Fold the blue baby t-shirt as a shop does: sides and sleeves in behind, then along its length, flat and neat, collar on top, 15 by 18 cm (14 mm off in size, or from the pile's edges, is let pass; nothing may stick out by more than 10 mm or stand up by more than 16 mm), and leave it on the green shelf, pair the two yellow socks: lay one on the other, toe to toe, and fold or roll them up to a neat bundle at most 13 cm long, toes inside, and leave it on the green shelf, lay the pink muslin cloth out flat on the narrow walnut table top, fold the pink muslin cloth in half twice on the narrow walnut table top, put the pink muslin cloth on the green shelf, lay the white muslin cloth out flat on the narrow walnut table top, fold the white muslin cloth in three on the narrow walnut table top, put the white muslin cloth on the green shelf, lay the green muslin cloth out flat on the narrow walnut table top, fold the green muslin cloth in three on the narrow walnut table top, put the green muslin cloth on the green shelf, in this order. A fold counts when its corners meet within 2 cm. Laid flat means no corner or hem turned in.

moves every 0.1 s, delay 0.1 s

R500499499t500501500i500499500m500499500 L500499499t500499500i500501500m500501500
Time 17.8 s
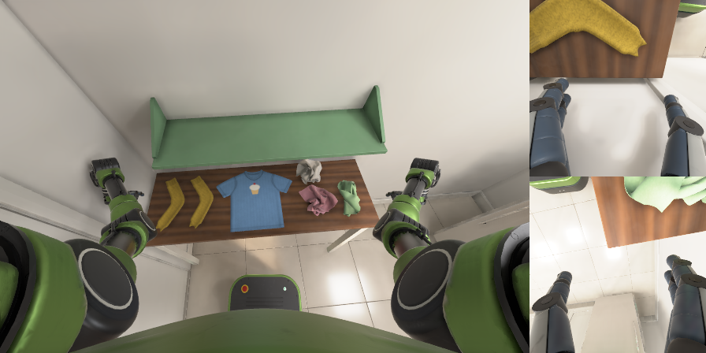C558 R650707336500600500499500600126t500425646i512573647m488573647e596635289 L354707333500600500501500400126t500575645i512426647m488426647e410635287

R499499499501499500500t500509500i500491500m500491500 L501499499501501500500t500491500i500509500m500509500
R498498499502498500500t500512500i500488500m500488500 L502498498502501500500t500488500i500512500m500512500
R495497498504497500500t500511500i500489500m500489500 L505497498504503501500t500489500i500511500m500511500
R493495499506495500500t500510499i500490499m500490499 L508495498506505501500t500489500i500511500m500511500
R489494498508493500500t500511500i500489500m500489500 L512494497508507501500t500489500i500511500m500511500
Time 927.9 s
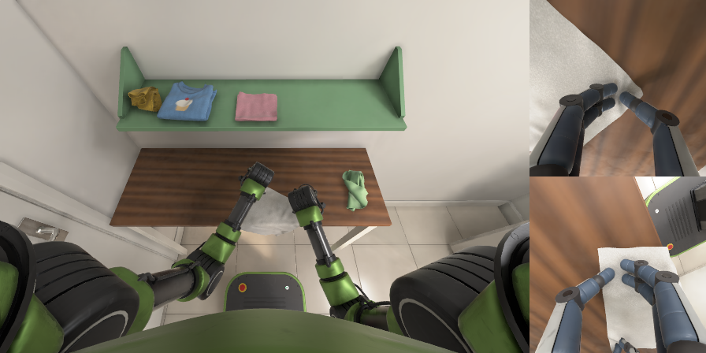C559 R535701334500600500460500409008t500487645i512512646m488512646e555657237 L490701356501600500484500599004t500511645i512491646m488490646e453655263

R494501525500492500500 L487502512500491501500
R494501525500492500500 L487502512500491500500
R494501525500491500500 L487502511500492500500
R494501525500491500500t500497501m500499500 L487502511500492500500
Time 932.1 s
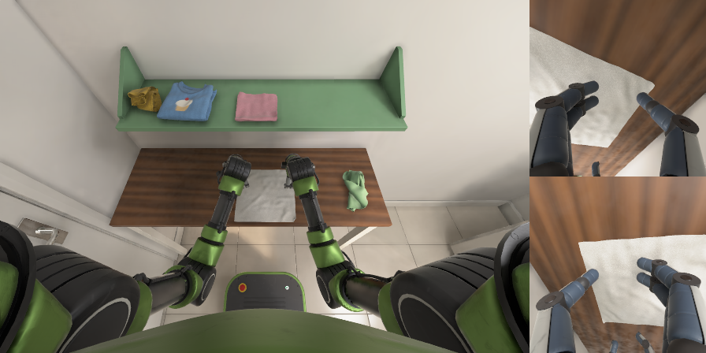C559 R524689359494598516497516401052t500464645i512535647m488534647e550657251 L471689358505598517470486594053t500535646i512466647m488466647e446657253

R501500455509502501500 L498500456510511501500
R501501453509501501500 L498502454510509502500
R500503452510500500500 L498503452510508502500
R500505449510500500500 L499505450510508502500
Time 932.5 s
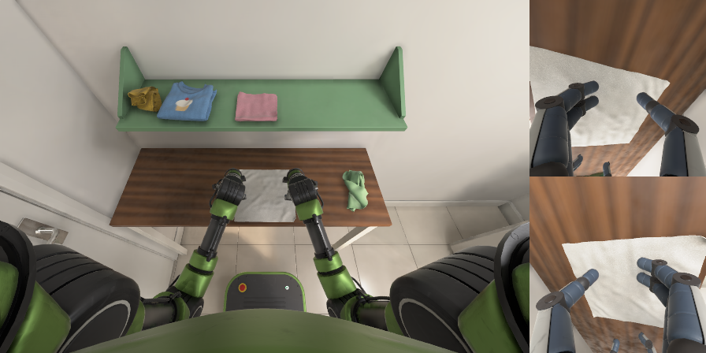C559 R524689344493596526495526404053t500464645i512535647m488534647e556657233 L471689345506596527482475595053t500535646i512466647m488466647e439657234

R500507448510500500500 L500507448510507502500
R500509449509500500500 L500509449510507502500
R500510452508500500500 L500510451509507502500
R500511458507500500500 L500511457507506502500
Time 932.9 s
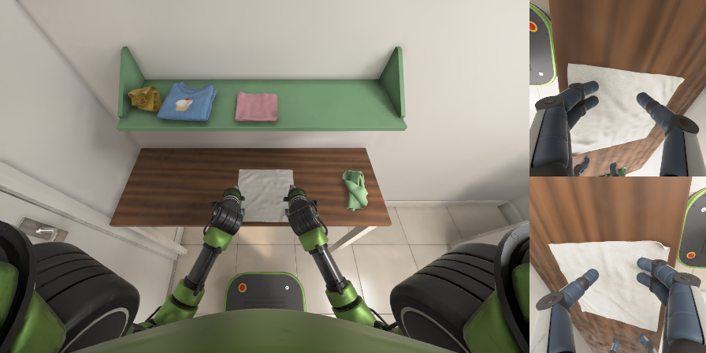C559 R524691329493593536495536407053t500464645i512535647m488534647e567652216 L471691329506593536490464593053t500535646i512466647m488466647e428653217

R500510465506500500500 L501510464506505502500
R501508473505500500500 L501509473505504501500
R500506481 L501507481
R500504489 L500504489
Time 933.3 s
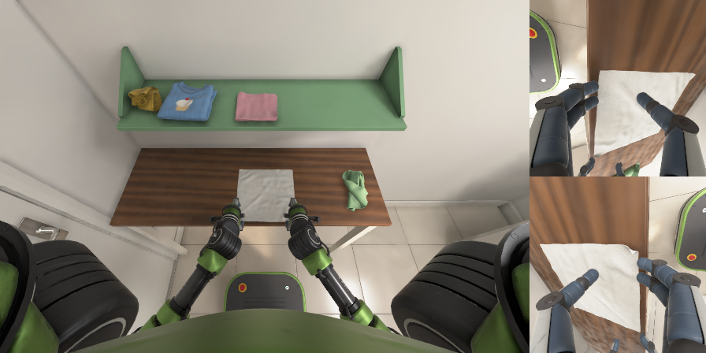C559 R524694320493591542495542409053t500464645i512535647m488534647e576648210 L471694320507591542495459591053t500535646i512466647m488466647e419648210

L500502494
R500501498
hold
hold
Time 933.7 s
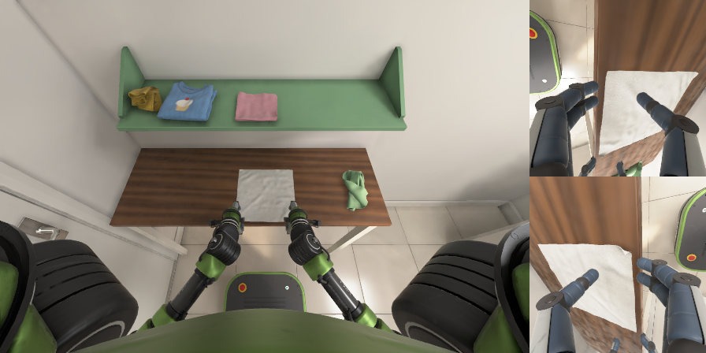C559 R524695318493590542495542409053t500464645i512535647m488534647e577648209 L471695318507590542495458591053t500535646i512466647m488466647e418647209

hold
hold
L500500500
R501501500
hold
hold
L501500500
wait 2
L500500500
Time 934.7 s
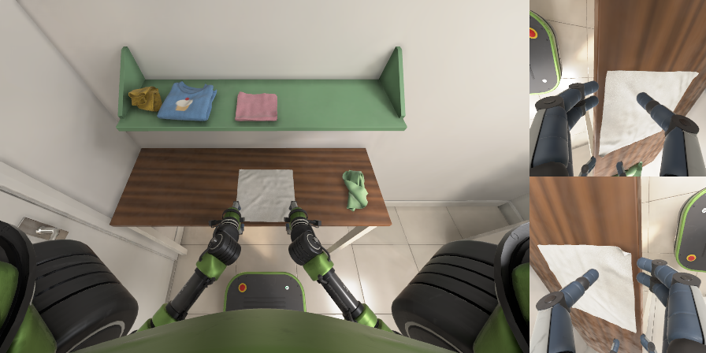C559 R524695318493590542495542409053t500464645i512535647m488534647e577648209 L471695318507590542495458591053t500535646i512466647m488466647e418648209

L500501499
R499502499501500500500 L499502499501500500500
R498504498502500500500 L499505497502500500500
R497508496 L499507496503500500500
R496511495503500500500 L500511494503500500500
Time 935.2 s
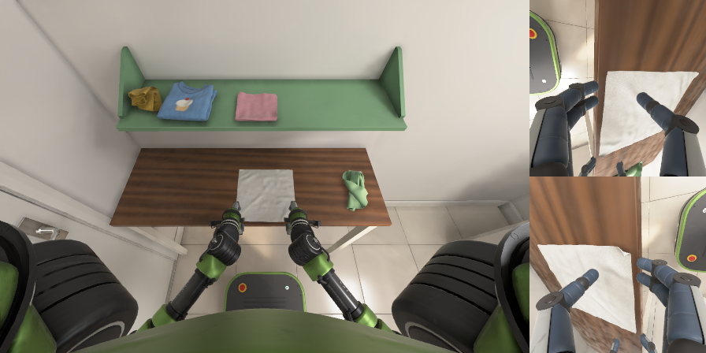C559 R524696318493590543495543410053t500464645i512535647m488534647e578647209 L471696318507590543495457590053t500535646i512466647m488466647e417647209

R496515494504500501500 L500514493504500500500
R497517494505500501500 L500517493505500500500
R499518494505500500500 L500519493505500500500
R500516495504500500500 L500518494504500500500
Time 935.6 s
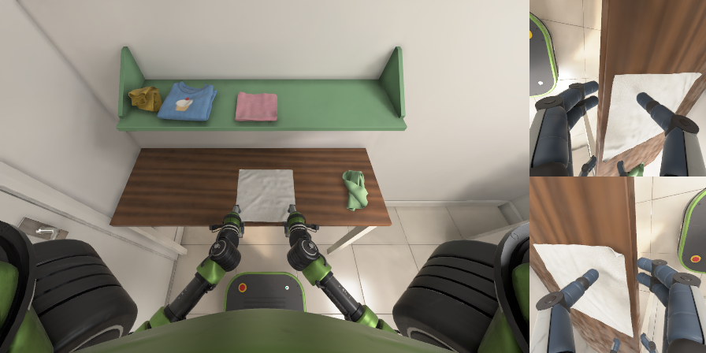C559 R523700316493588547495547412053t500464645i512535647m488534647e581647210 L471700316507588547495453588053t500535646i512466647m488466647e413646209

R501513495503500500500 L500516496
R502511495 L500513497502500500500
R502507496 L500509499
R502505496 L500506499
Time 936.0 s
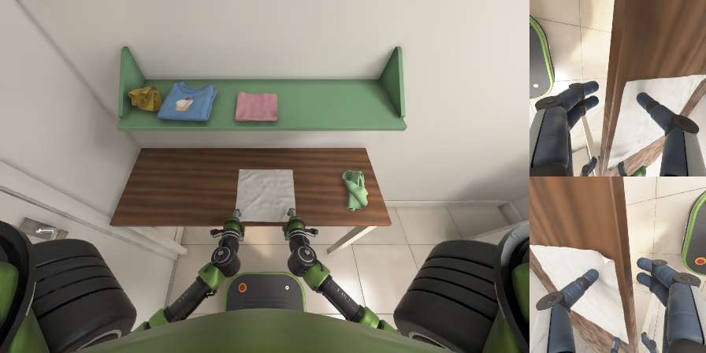C559 R523705315493587550495549413053t500464645i512535647m488534647e583646210 L471706315507586550495450587053t500535646i512466647m488466647e412646210

hold
hold
hold
hold
